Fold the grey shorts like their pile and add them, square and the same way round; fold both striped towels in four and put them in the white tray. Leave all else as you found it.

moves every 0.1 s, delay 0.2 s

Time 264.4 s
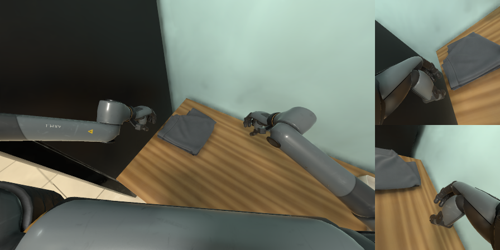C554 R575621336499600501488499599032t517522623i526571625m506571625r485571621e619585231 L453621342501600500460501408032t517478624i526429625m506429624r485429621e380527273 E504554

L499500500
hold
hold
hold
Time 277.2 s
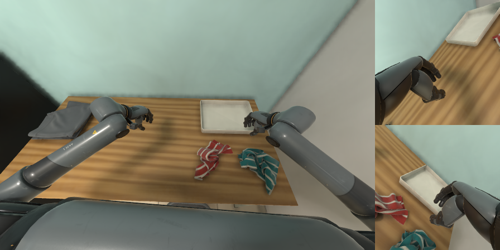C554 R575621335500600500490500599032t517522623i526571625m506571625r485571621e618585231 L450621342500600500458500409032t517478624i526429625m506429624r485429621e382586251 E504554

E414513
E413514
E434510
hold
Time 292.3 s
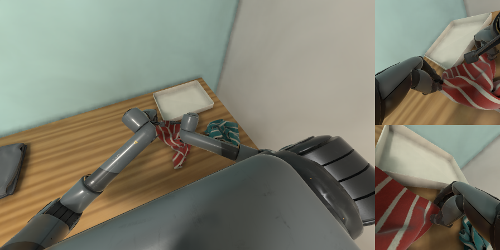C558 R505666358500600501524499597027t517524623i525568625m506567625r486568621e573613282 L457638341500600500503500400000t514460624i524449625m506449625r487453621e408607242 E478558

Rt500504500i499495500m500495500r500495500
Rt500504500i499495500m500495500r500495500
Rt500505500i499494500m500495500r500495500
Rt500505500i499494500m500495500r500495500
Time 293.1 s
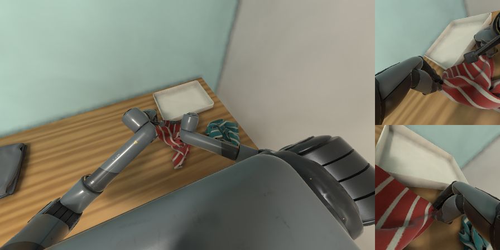C558 R505666358500600501524499597006t516533624i524555625m506555625r487556621e574613282 L457638341500600500503500400000t514460624i524449625m506449625r487453621e408607242 E478558

Rt500507499m500494499r500495500
Rt501508499m500494499r500495500
Rt502518494i499489496m500494497
Rt505533486i498480491m500490494
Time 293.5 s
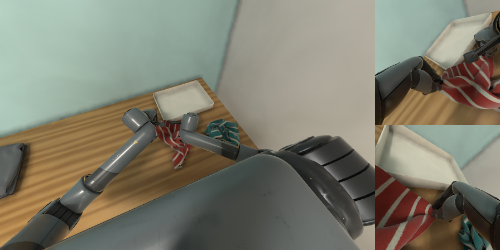C558 R505666358500600501524499597000t516535625i524552625m506551626r487550621e573613282 L457638341500600500503500400000t514460624i524449625m506449625r487453621e408607242 E478558

Rt507543476i498473486m500486491
hold
hold
hold
hold
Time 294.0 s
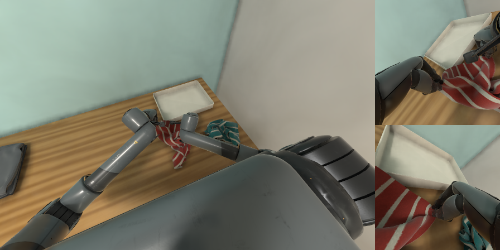C558 R505666358500600501524499597000t514536624i524550625m506552625r487547621e574613282 L457638341500600500503500400000t514460624i524449625m506449625r487453621e408607242 E478558

hold
hold
hold
hold
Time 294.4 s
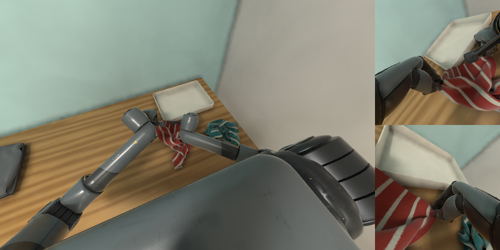C558 R505666358500600501524499597000t512537624i524548624m506553626r487547621e574613282 L457638341500600500503500400000t514460624i524449625m506449625r487453621e408607242 E478558

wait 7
R500499500
R500496500500499500500 L499499499500499500500
R500492500501498500500 L497497499501499500500
R501489500501498500500 L496496498
R501485500501497500500 L495495498502499500500
R501481500502496499500 L494493498502498500500
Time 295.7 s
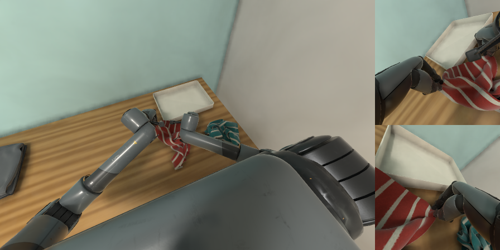C558 R505663358500600502522498598000t512537624i524548624m506553626r487547621e575613282 L456637341500600501504501400000t514460624i524449625m506449625r487453621e408607241 E478558

R501478500502495499500e510495504 L492491498502498500500
R502475500502494500500e511494505 L491489499502499500500
R502471500502494500500e511494504 L490488499503498501500
R502470499503495500500e510493503 L489487498503498501500
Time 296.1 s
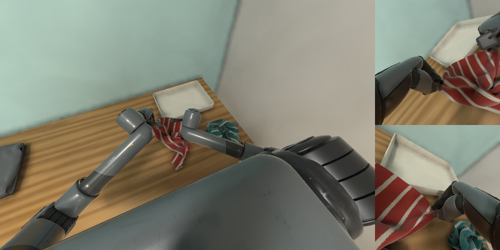C558 R505653358500600505514495599000t512537623i524548624m506553626r487547621e579610283 L453633340500600504506504400000t514460624i524449625m506449625r487453621e406606239 E478558

R502467499504495500500 L487485498504498500500
R503465498504494499500 L486483498504498500500
R503464498504494499500 L485482499504498501500
R503463498504495500500 L486481500504498501500
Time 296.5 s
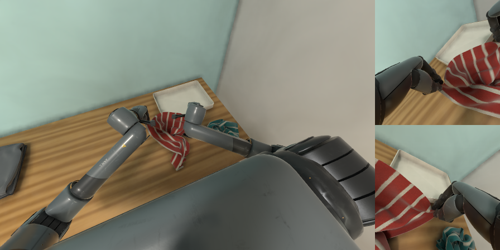C558 R506640358500600509507491599000t512537623i524548624m506553626r487547621e582608284 L448628340499600509509509401000t514460624i524449625m506449625r487453621e404605237 E478558

R503463498504495500500e509492506 L486479501505498500500e490494496
R501463499505494500500e508491509 L486478501505498500500
R499463500505495500500e504493509 L486475502505498501500
R497464500505496500500e500495510 L486473503505498501500
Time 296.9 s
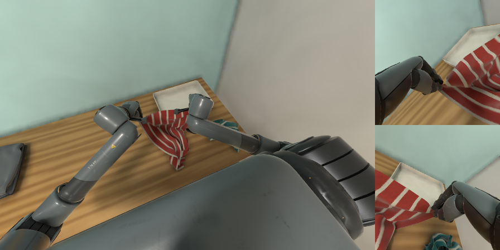C558 R507622357499599517497483598000t512537623i524548624m506553626r487547621e587604287 L441617340498599517512517402000t514460624i524449625m506449625r487453621e399603234 E478558

R494464499506496501500e497495512 L486470504506498501500
R492463499506496501500e494496515 L486468504506499501500
R490463500506496500500e491496517 L486466505506499501500
R489463500506496500500e489495518 L486465505506498501500
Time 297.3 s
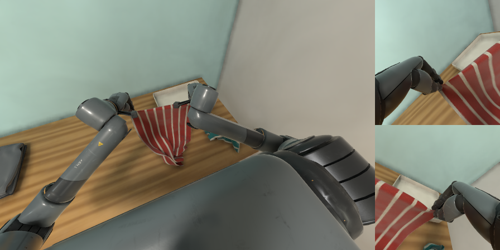C558 R504605357497597526491474596000t512537623i524548624m506553626r487547621e586602292 L435604342497597525514525404000t514460624i524449625m506449624r487453621e396600235 E478558

R490463500506496501500e489494519 L487464505505498501500
R492463500505497501500e489494519 L489464505505498501500
R494463500505497500500e488493519 L491463504506499501500
R495463500506498500500e488491520 L492463503506500501500
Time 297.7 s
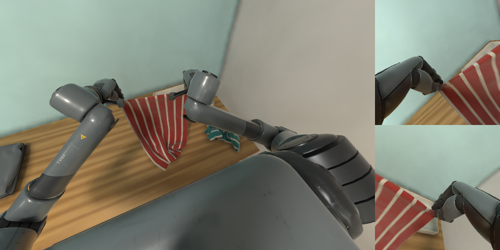C558 R500591357495594533487467593000t512537623i524548624m506553626r487547621e583600298 L430590344495595532516533407000t514460624i524449625m506450624r487453621e394597237 E478558

R496462500506499501500 L493463503505500501500
R496462500505500501500 L494463503505500501500
R497463501504501500500 L494463503505500501500
R498463501505501500500 L494463503505501501500
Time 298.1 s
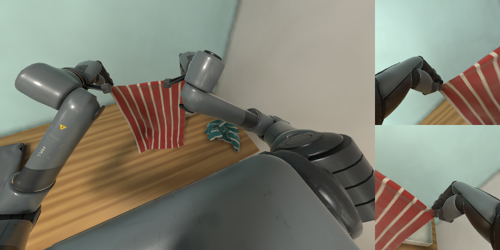C558 R498574357493591540485459590000t512537623i524548624m506553626r487547621e577597307 L427574346494591540515540410000t514460624i524449625m506450624r487453621e392593242 E478558

R498463500505501500500 L495463502505501501500
R499465500504501501500 L495464502504501501500
R499468501504501501500e488482517 L496467502504501501500
R500471501504501500500 L497470501504500501500
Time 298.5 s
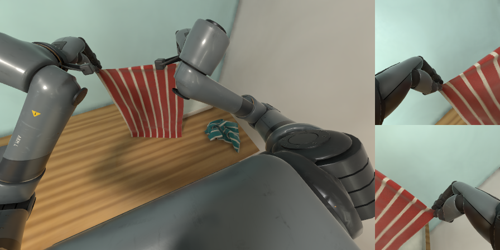C558 R496557357493588547486453587000t512537623i524548624m506553626r487547621e568591317 L425558347493588547514547413000t514460624i524449625m506450624r487453621e390588248 E478558

R501476501503501500500 L497475501503500501500
R501481500502501500500 L498480501502500500500
R501487500502501500500e500488507 L498486500502500500500
R501492501e507487506 L498492500
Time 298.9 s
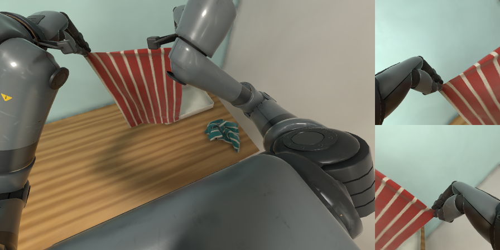C558 R496545357492586551488449585000t512537623i524548624m506553626r487547621e563584323 L424545348493586551512551415000t514460624i524449625m506450624r487453621e389582253 E478558

hold
hold
hold
L498500500
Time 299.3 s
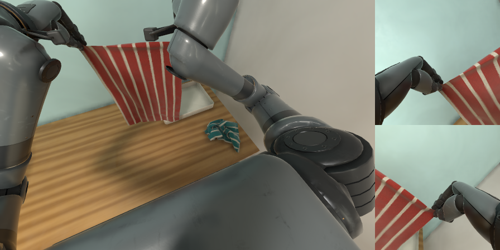C558 R496542358492585552488447584000t512537623i524548624m506553626r487547621e563579326 L424542348493585552512553416000t514460624i524449625m506450624r487453621e389580255 E478558

hold
hold
hold
hold
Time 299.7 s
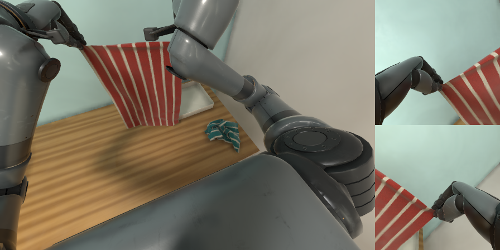C558 R496542358492585552488447584000t512537623i524548624m506553626r487547621e563579326 L424542348493585552512553416000t514460624i524449625m506450624r487453621e389580255 E478558

hold
hold
hold
hold
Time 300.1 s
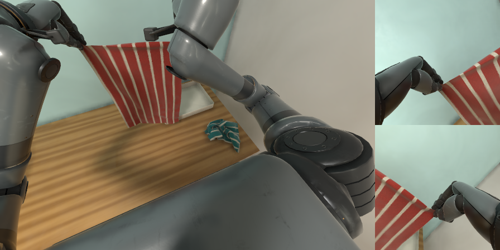C558 R496542358492585552488447584000t512537623i524548624m506553626r487547621e563579326 L424542348493585552512553416000t514460624i524449625m506450624r487453621e389580255 E478558

hold
hold
hold
hold
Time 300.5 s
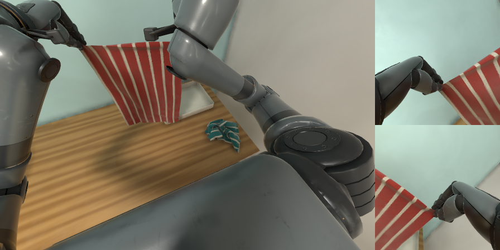C558 R496542358492585552488447584000t512537623i524548624m506553626r487547621e563579326 L424542348493585552512553416000t514460624i524449625m506450624r487453621e389580255 E478558

hold
hold
hold
hold
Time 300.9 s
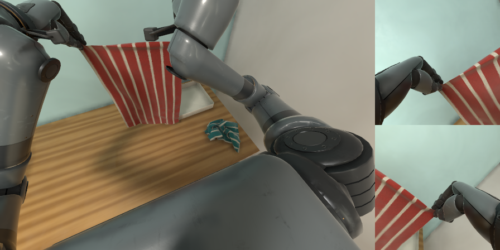C558 R496542358492585552488447584000t512537623i524548624m506553626r487547621e563579326 L424542348493585552512553416000t514460624i524449625m506450624r487453621e389580255 E478558

hold
hold
hold
hold
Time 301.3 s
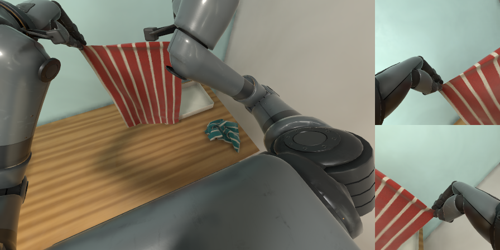C558 R496542358492585552488447584000t512537623i524548624m506553626r487547621e563579326 L424542348493585552512553416000t514460624i524449625m506450624r487453621e389580255 E478558

hold
hold
hold
hold
hold
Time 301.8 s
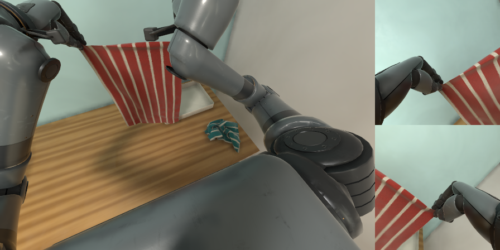C558 R496542358492585552488447584000t512537623i524548624m506553626r487547621e563579326 L424542348493585552512553416000t514460624i524449625m506450624r487453621e389580255 E478558

hold
hold
hold
hold
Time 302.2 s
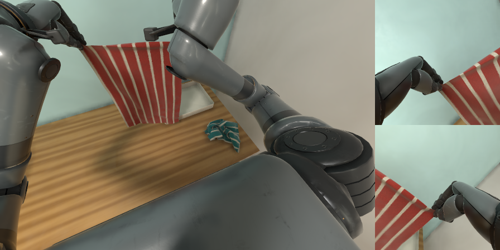C558 R496542358492585552488447584000t512537623i524548624m506553626r487547621e563579326 L424542348493585552512553416000t514460624i524449625m506450624r487453621e389580255 E478558

hold
hold
hold
hold
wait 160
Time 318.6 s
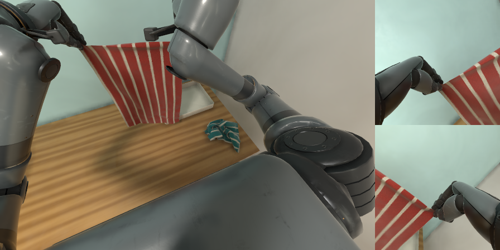C558 R496542358492585552488447584000t512537623i524548624m506553626r487547621e563579326 L424542348493585552512553416000t514460624i524449625m506450624r487453621e389580255 E478558

hold
hold
hold
hold
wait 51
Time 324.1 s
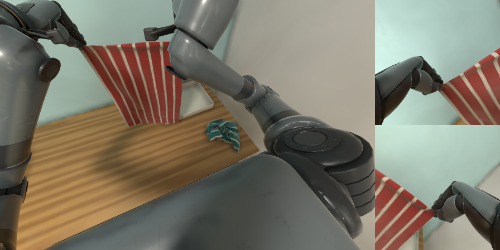C558 R496542358492585552488447584000t512537623i524548624m506553626r487547621e563579326 L424542348493585552512553416000t514460624i524449625m506450624r487453621e389580255 E478558

B500500501
B500500510
B500500525
R500500500 B500500542
L495502499 B500500554
L495502498 B500500563
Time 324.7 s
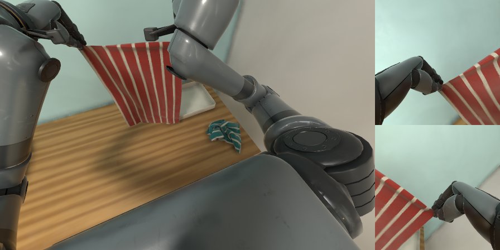C558 R496542358492585552488447584000t512537623i524548624m506553626r487547621e563579326 L424542348493585552512553416000t514460624i524449625m506450624r487453621e389580255 E478558

R499501500 L496501498 B500500568
B500500569
B500500566
B500500558
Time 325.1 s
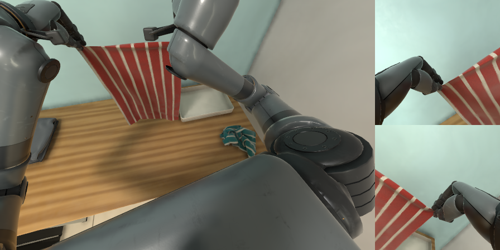C558 R496542357492585552488447584000t512537623i524548624m506553626r487547621e563579326 L424542348493585552512553416000t514460624i524449625m506450624r487453621e389580255 E478558

B500500547
L500501501 B500500534
B500500518
R504501501
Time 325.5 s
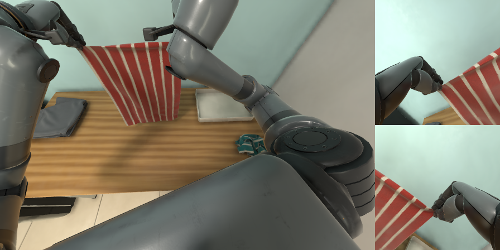C558 R495542358493585552488447584000t511537623i524548624m506553626r487547621e562579327 L424542348493585552512553416000t514460624i524449625m506450624r487453621e389580254 E478558

L501501502
hold
R502501501 L499501500
hold
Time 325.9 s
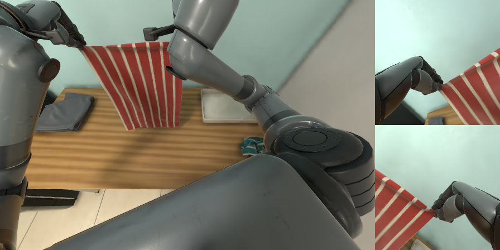C558 R496542357492585552488447584000t511537623i524548624m506553626r487547621e563579326 L424542348493585552512553416000t514460624i524449625m506450624r487453621e389580255 E478558

hold
hold
hold
R500500500 L500500500
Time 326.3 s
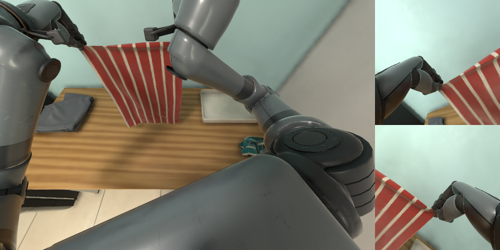C558 R496542357492585552488447584000t511537623i524548624m506553626r487547621e563579326 L424542348493585552512553416000t514460624i524449625m506450624r487453621e389580255 E478558

L500500500
hold
hold
hold
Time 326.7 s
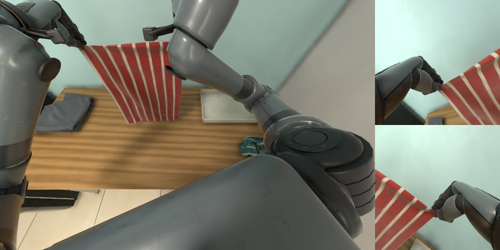C558 R495542357492585552488447584000t511537623i524548624m506553626r487547621e563579326 L424542348493585552512553416000t514460624i524449625m506450624r487453621e389580255 E478558

hold
hold
hold
hold
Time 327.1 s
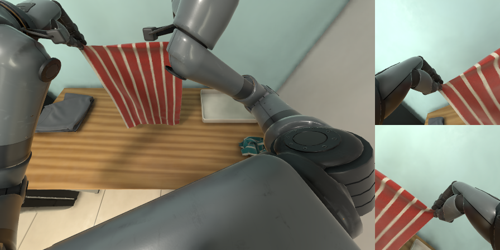C558 R496542357493585552488447584000t511537623i524548624m506553626r487547621e563579326 L424542348493585552512553416000t514460624i524449625m506450624r487453621e389580255 E478558

hold
hold
hold
hold
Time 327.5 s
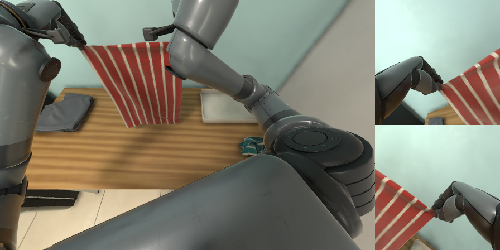C558 R496542357493585552488447584000t511537623i524548624m506553626r487547621e563579326 L424542348493585552512553416000t514460624i524449625m506450624r487453621e389580255 E478558

hold
hold
hold
hold
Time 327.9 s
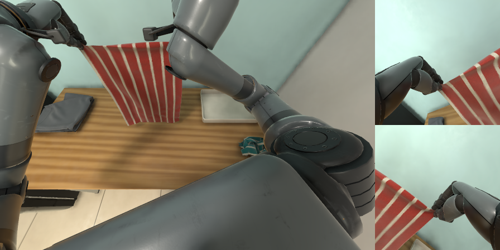C558 R496542357493585552488447584000t511537623i524548624m506553626r487547621e563579326 L424542348493585552512553416000t514460624i524449625m506450624r487453621e389580255 E478558

hold
hold
hold
hold
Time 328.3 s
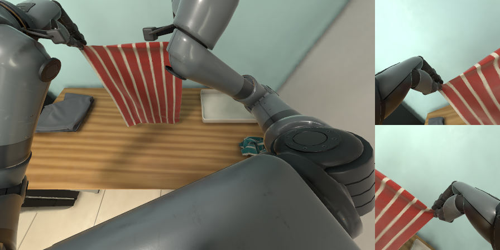C558 R496542357493585552488447584000t511537623i524548624m506553626r487547621e563579326 L424542348493585552512553416000t514460624i524449625m506450624r487453621e389580255 E478558

hold
hold
hold
hold
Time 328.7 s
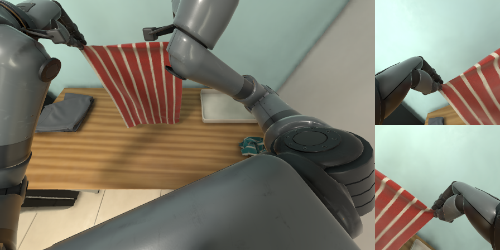C558 R496542357493585552488447584000t511537623i524548624m506553626r487547621e563579326 L424542348493585552512553416000t514460624i524449625m506450624r487453621e389580255 E478558

hold
hold
hold
hold
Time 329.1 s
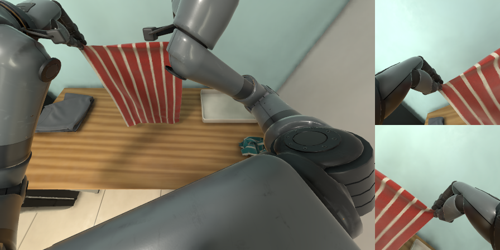C558 R496542357493585552488447584000t511537623i524548624m506553626r487547621e563579326 L424542348493585552512553416000t514460624i524449625m506450624r487453621e389580255 E478558

hold
hold
hold
hold
hold
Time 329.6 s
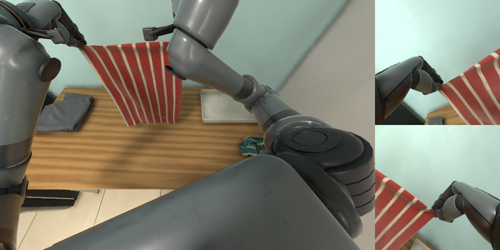C558 R496542357493585552488447584000t511537623i524548624m506553626r487547621e563579326 L424542348493585552512553416000t514460624i524449625m506450624r487453621e389580255 E478558

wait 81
R501501503 L499501503500500500500
R501501505 L499501506
R501501510500501500500 L500501511500501500500
R502501514 L500501516
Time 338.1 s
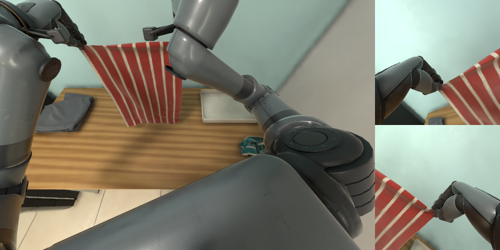C558 R496542358493585552488447584000t511537623i524548624m506553626r487547621e563579326 L424542349493585552512553416000t514460624i524449625m506450624r487453621e390580256 E478558

R502501518500502500500 L499501522500501500500
R501501521500502500500 L499501525500502500500
R501501522500502500500 L500502527500502500500
R501501523500503500500 L500502529500502501500
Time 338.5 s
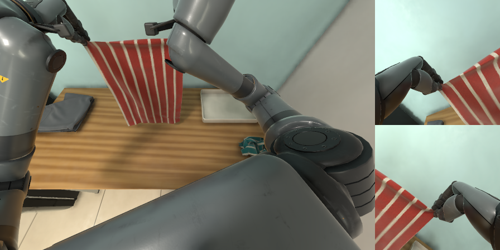C558 R496542364493585552490447584000t511537623i524548624m506553626r487547621e564579326 L424541356494585552510553416000t514460624i524449625m506450624r487453621e391578260 E478558

R501501523501503500500 L500501529501503501500
R502501523501503500500 L500501528501503500500
R502501521500503500500 L500502526501502500500
R501501520500503500500 L500502525500502500500
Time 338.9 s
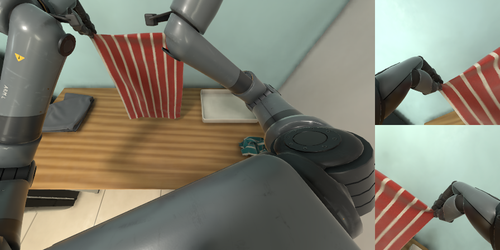C558 R496542374495585553493447585000t511537623i524548624m506553626r487547621e564578327 L425542369496585552506553415000t514460624i524449625m506450624r487453621e394575266 E478558

R501501519 L500502524500503500500
R501502517501502500500e503496501 L500502523
R502503517501503500500 L500504522501502500500
R502505517500503500500 L501505522501502500500
